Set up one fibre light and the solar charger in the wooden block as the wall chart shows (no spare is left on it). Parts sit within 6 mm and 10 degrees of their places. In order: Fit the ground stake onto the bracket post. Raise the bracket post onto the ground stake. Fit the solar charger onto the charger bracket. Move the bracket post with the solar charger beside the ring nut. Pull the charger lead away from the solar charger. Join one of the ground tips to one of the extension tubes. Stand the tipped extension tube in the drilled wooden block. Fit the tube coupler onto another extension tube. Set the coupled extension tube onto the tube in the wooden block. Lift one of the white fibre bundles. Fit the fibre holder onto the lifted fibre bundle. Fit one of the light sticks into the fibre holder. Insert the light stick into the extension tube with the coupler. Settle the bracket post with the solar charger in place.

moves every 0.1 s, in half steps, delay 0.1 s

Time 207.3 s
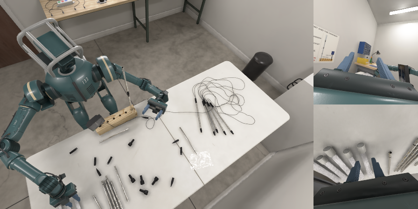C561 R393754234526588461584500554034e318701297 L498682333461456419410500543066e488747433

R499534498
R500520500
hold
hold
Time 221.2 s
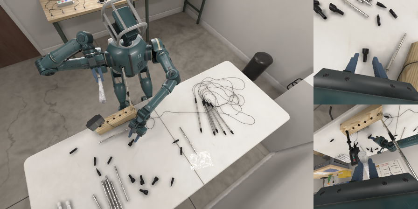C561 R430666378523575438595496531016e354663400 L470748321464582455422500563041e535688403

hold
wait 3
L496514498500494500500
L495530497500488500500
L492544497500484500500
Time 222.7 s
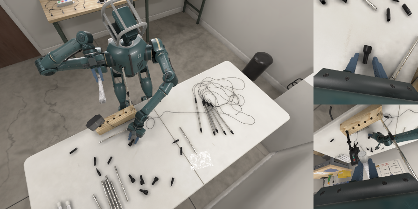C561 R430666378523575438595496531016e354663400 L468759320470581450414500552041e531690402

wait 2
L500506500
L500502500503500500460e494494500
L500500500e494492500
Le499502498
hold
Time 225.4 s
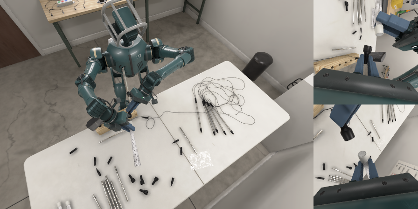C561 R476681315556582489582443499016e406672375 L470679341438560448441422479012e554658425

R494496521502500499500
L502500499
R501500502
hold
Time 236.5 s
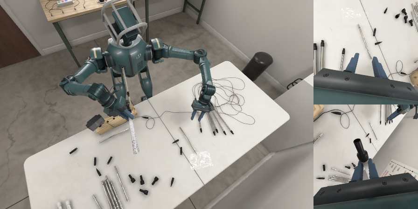C561 R472677327560577477580440507016e388674376 L579729346485586451401486506040e585686448

L575578499507488478500
L540572497504492486500
L511562498
L500538500
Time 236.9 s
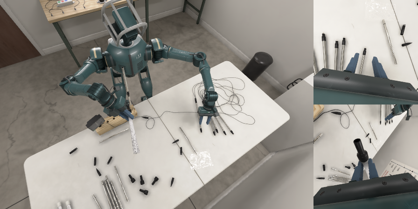C561 R473677327559577477580440508016e388674376 L592745346500589455400500499040e584691445

hold
hold
hold
hold
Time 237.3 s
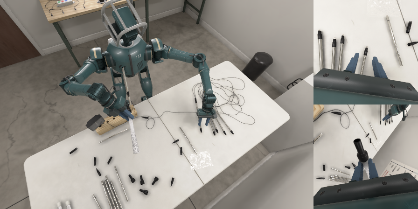C561 R473677327560577477580440508016e388674376 L592748346501589455400500499040e584691445

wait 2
L500514500
L498528501
L498542501
L498548501
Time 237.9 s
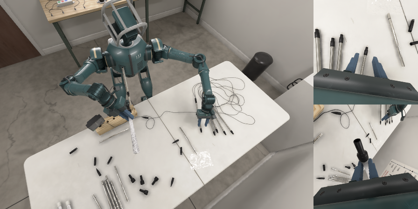C561 R473677327560577477580440508016e388674376 L592753346500589455400500499040e584693445

L500544500
L500534500
L499518498
L500508500
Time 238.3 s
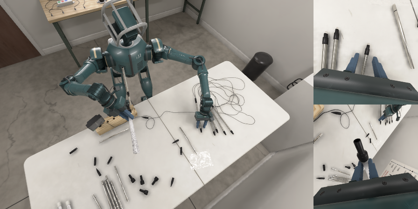C561 R472677327560577477580440508016e388674376 L592760346501589454400500499040e584696444

hold
L500506500
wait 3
L500502500
L502498499501502502460
hold
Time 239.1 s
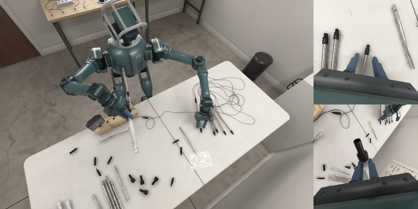C561 R472677327560577477580440507016e388674376 L592760346500589455400500499040e584696444

hold
hold
hold
hold
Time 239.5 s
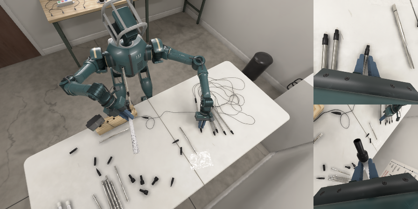C561 R472677327560577477580440508016e388674376 L592759346500589455400500499009e584696444

hold
hold
L499498498499500498500
L499484490494500500500
L500468479487500500500
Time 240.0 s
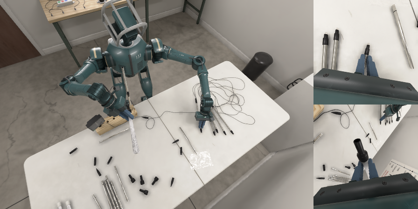C561 R473677327560577477580440508016e388674376 L592759346500589454400500500008e584696444

L501454470482500500500
L500448466482500500500
L500444466479500500500
L500442466476500500500
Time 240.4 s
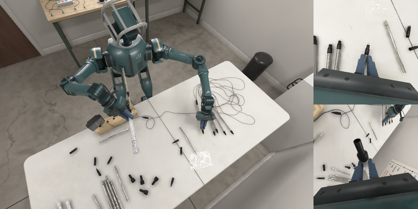C561 R473677327560577477580440508016e388674376 L592749339500582443400500500008e584694445

L501440467474500501500e502490506
L498442467474500501500e501488504
L498442470474500501500
L499442472474500501500
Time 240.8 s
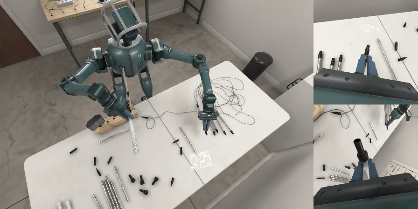C561 R472677327560577477580440507016e388674376 L592737332500570429400500500008e585692446

L501442473473500499500
L500446476473500499500
L500448482474500501500
L500452484477500501500
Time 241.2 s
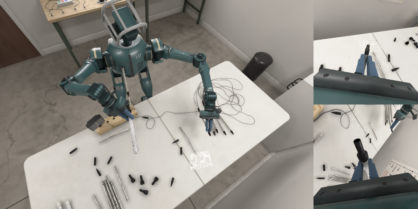C561 R473677327560577477580440508016e388674376 L592725327500555417400500500008e585692448

L500456487479500500500
L501462489479500500500
L501466492482500500500
L500472494484500500500
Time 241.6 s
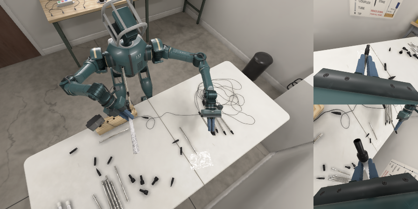C561 R473677327560577477580440508016e388674376 L592716324500541409400500500008e586693449

L500482497490500501500
hold
L499500498
hold
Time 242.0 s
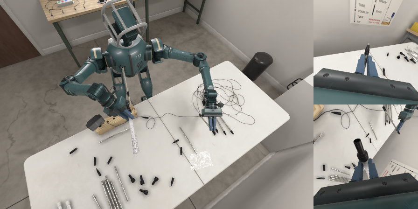C561 R473677327560577477580440508016e388674376 L592712323500536407400500500008e586693450

hold
hold
hold
R491484487493510492500 L476488502503504500500
R482468470486518480500 L449476502506510500500
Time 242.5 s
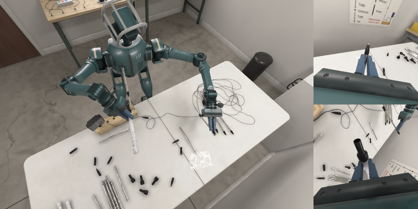C561 R472676326560576474579439506016e387674376 L590712323499536407400499501008e586693450

R471450457477526473500e451500513 L426464503507514502500
R464440446473534468500 L410460506508516503500
R458428441467540462500 L396452508508520503500e492468491
R454424437465542459500 L387448507510522502500
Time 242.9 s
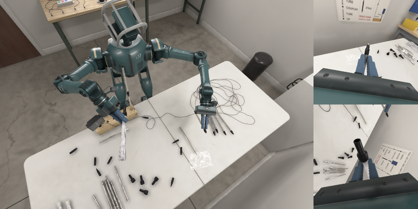C561 R463662313565549442561421502016e376675379 L569702324485542410401497515008e585688448

R450422432465542459500 L382446507511522504500
R450420435465542459500 L380446508511522504500
R450422442465542459500 L379444509510524505500
R458432457469538464500 L382446510510524505500
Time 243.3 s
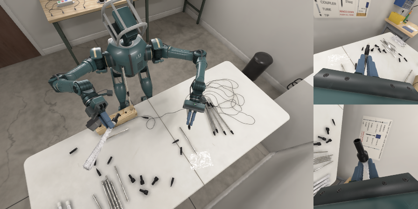C561 R454647302555517418540409508016e370676381 L547692326472547417404493528008e581681443

R485468489479526476500 L382444510508524503500e467464462
R513502521490512488500 L380444508508524503500e462462462
R514512522 L384446510508522503500
L382444510510524505500
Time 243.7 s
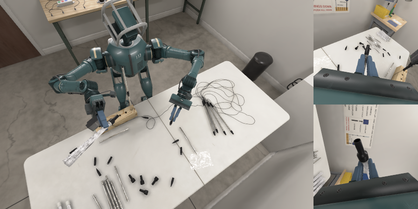C561 R453644303545503411531406513016e370678381 L518678328455552427412487546008e573674434

L382444510510524505500
L382444510508524506500
L382442510507522505500
L384444510507522505500
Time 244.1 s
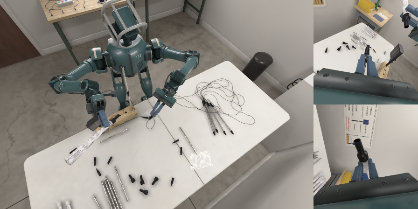C561 R453644303545503411531406512016e370678381 L496668329443554438420482558008e560667424

L394448509507520505500
L407454509507518505500
L423462508504516505500
L439472505503512503500
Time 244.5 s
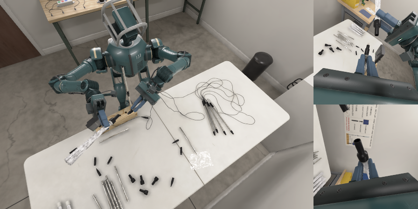C561 R453644303545503411531406512016e370678381 L473657331432554450431476568008e545663416

L467484502501506502500
hold
hold
hold
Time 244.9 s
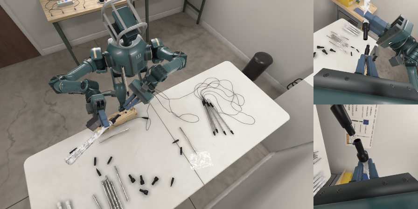C561 R453644303546503411531406512016e370678381 L471656331431554452432475569008e541662415

hold
hold
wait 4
R495500507
R489500512
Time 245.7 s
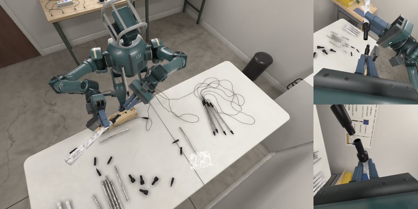C561 R453645303545503411531406512016e370679381 L471656331431554452432475569008e541662415

R489500509
hold
hold
hold
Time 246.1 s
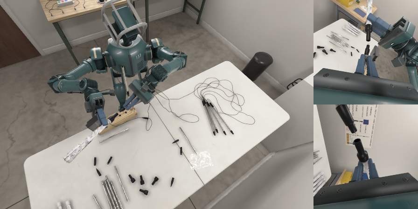C561 R452645304545503411531406512016e368679382 L471656331431554452432475569008e541662415

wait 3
R504502507
R508502512
R508502512
R508502509
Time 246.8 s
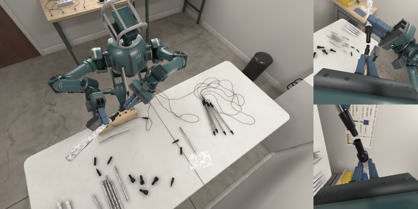C561 R453645306545503411531406512016e368679382 L471656331431554452432475569008e541662415

R504504505
R501506502
R501504502 L499500498
R504502505 L499498498
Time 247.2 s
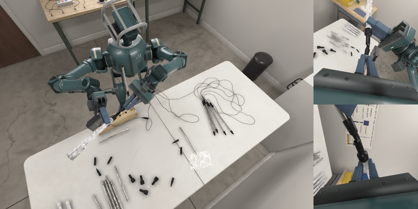C561 R453646307545503411531406512016e368679382 L471656331431554452432475569008e541662415

R504500505
R502498506
hold
R502498506
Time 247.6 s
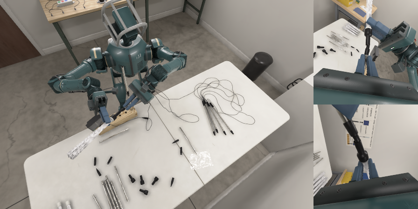C561 R453646307545503411531406512016e368679382 L471656331431555452432475569008e541662415

R502498506503500503500
R502496506507502508500
R502496509506502510500
R501496507502504509500
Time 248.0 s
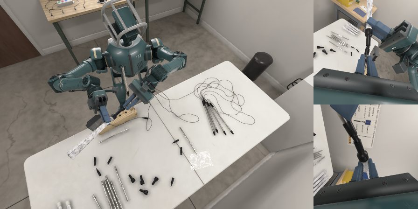C561 R453645308543507410535407509016e369677382 L471655331431554452432475569008e541662415

R501492507493502504500 L499500496500498500500
R501486507480500499500
R501484510470498496500
R502484511469498495500 L500502497
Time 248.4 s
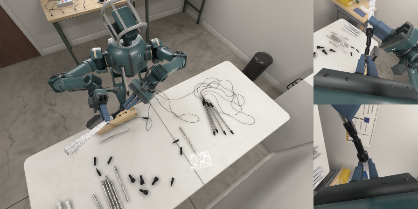C561 R453643309541497409536409520016e368679382 L470655331431554452432475569008e541662415

R502488511474496494500
R502492509481496493500 L500502497
R505498506493498504500
R507500505502502517500 L499500496
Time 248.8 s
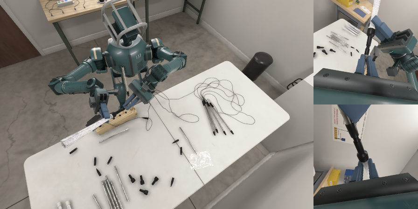C561 R453641310542484411536412532016e367682381 L471656331431554452432475569008e541662415

R505500509506510519500
R501502510507516515500
R502506509511514509500
R504510507511508504500e510478502
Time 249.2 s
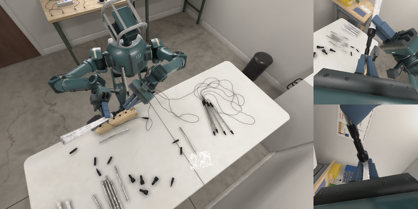C561 R453641311534493406546414523016e370678381 L471656331431555453433475570008e541662415

R507508508505496496500
R511506506495488491500
R511504506495488494500
hold
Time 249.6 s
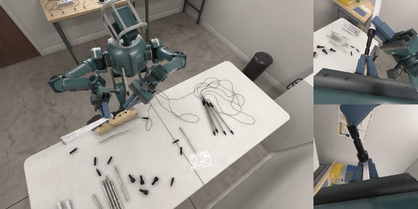C561 R453642311537489408542413527016e369678382 L471656331431555452432475569008e541662415

hold
hold
R508502506493490492500
R509502508491486489500
R507506508504500505500
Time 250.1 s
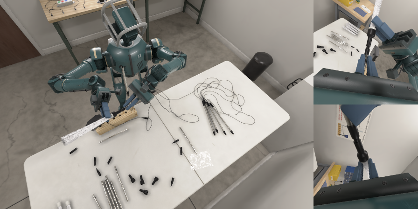C561 R453642311539485409538413531016e367681382 L471656331432555452432475569008e541662415

R506508510517514523500
R510508512512506514500
R512508511502492496500
R509510508498488491500
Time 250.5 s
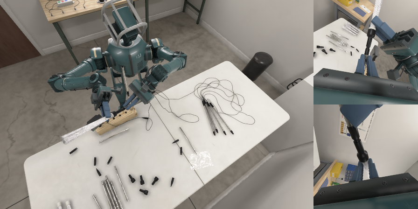C561 R453642311536491407542413525016e369678382 L471656331431555453432475569008e541662415

hold
R512504511
hold
hold
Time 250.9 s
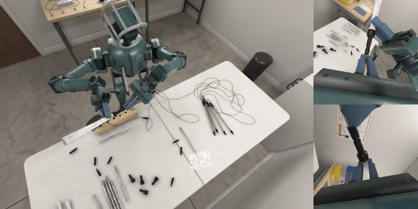C561 R454642311537489408540412527016e369679382 L471656331431555453432475569008e541662415

hold
R509504508501496502500
R507502505 L497496497
R505502503
R503500500
R500500500 L497498497
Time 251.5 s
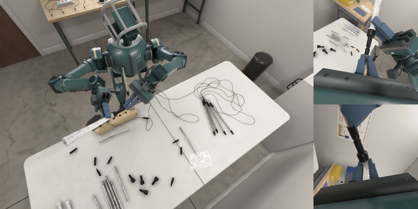C561 R454642311538489408540413527016e368679382 L471656331431555452432475569008e541662415

L499498498
hold
hold
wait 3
R505496503489492496500 L500498497
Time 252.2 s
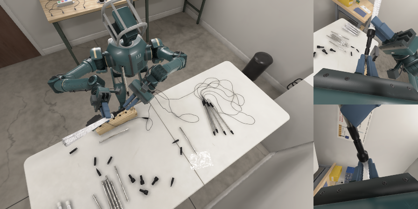C561 R454642311538490408540413527016e368679382 L471656331431554452432475569008e541662415

R507494508479486491500 L497498497
R502500509486496493500
R499506508502508499500 L497498497
R502508506516514507500
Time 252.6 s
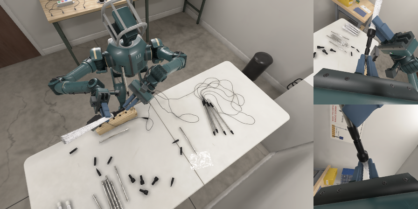C561 R453642311539481410537413534016e367682381 L471656331431555452432476570008e541662415

R503512503526514515500
R507512502526508518500
R511508501516498513500
R514504504500488503500
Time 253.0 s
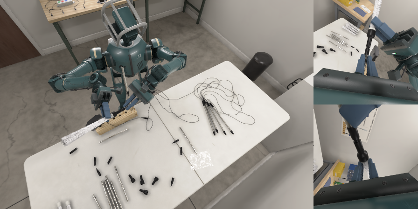C561 R454643310535498406546413519016e371676381 L471656331431555452432475569008e541662415

R512500508485482492500
R509498511478482484500
R508500512480486483500
R506502513489494491500
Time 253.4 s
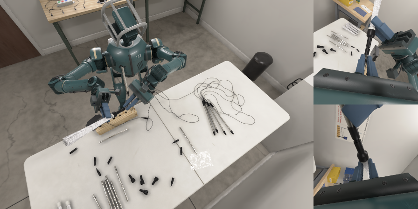C561 R454642311541481411535413534016e367683381 L471656331432555452432476569008e541662415

R505506512503502500500 L497496497500498503500
R508508509515510511500
R508510506523512520500
R510510505520508520500
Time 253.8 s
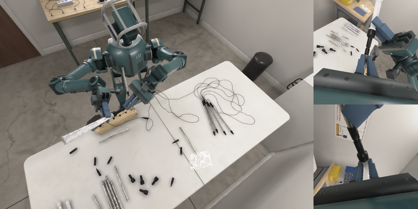C561 R454642311535491407543413525016e370679381 L471656331431555453432475569008e541662415

R511508506513500512500
R511506506500492500500
R509502508488488489500e484516503
R508504509491490489500 L495496494
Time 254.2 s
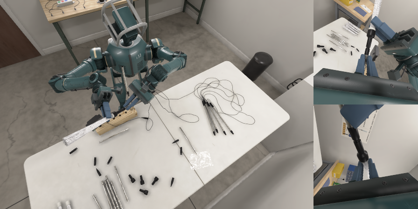C561 R454642311537490408542413526016e369678381 L471656331432555452432475569008e541662415

R508504509
R511504509500494500500
hold
hold
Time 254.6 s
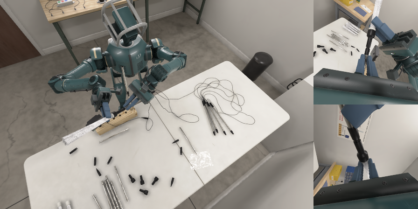C561 R454642311537489408541413527016e369679381 L471656331432555452432475569008e541662415

R509506508503494500500 L493494492
L491490489497498505500
R513506512503492503500 L488488486
R520510520500492506500 L490488485495496507500
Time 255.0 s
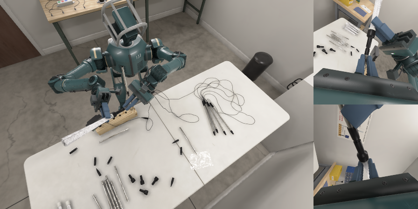C561 R453642310537489408541413527016e368679382 L470655331431555453432474569008e539662414

R524514524501492504500 L488486484
R526518528504490502500 L489484481494494508500
R528518529
R530518529
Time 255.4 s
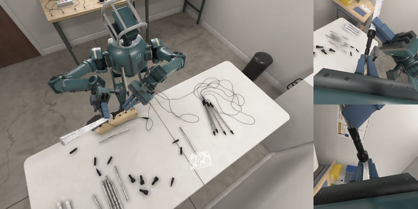C561 R452642310536489407541413527016e368679382 L470656330431555453432474569008e539662414

R532518528
R531518526
R525514520 L494490490494494505500
R522510516503490503500 L499494496495496504500
R513504510501494502500 L500498500498498501500
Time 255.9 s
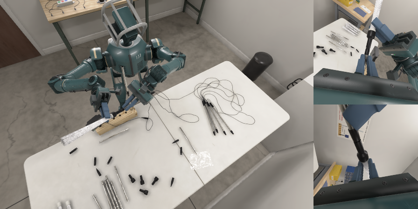C561 R454642311538489408541413527016e368679382 L470655331431554452432475569008e540662414

R505502503 L501500502
R501500502501498502500 L500500500500500500500
L500500500
R500500500500500500500
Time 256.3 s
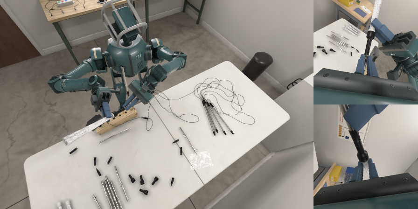C561 R454642311539490408541413527016e369679382 L470655331431554452432475569008e540662414

hold
hold
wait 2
L501502502
R501502502 L503502503502500499500
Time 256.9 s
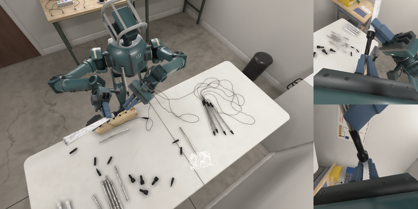C561 R454642311539490408541413527016e368679382 L470655331431554452432475569008e541662415

R500500500 L504502505
R499498498500502500500 L503502503502502499500
hold
hold
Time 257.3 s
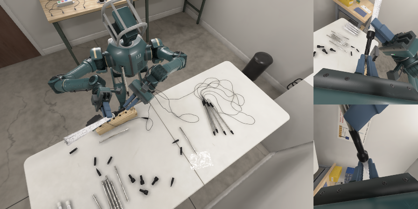C561 R455643312539490408541413527016e369679381 L471656331431555452432475569008e541662415

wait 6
L498502501
R497500500500500500534 L497500500500500500500
hold
L500500500
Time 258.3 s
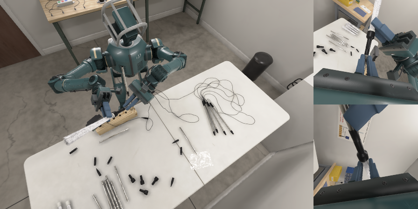C561 R454643312539490408541413527032e368679382 L470656331431555452432475569008e541662414

R503500500
hold
hold
R498500504
